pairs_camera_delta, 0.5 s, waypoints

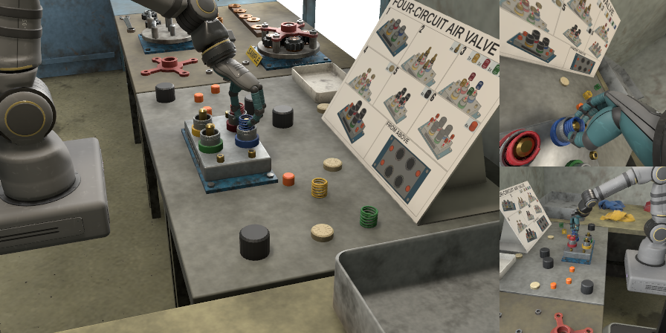R -6 -94 1123, 2 87 49, 77 30 -57, 23, tips 13 20 104, 21 55 105, 5 55 105. Base. Camera 562, -2 -87 -49

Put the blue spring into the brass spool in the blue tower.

position x=+0 y=+4 z=+2 rotation rx=+0.1 ry=+0.2 rz=+0.1 grip=-15 thumb thumb_x=+0 thumb_y=+6 thumb_z=-1 index index_x=-1 index_y=-3 index_z=-1 middle middle_x=+1 middle_y=-5 middle_z=-2 | base forward=+0 left=+0 turn_left=+0.0
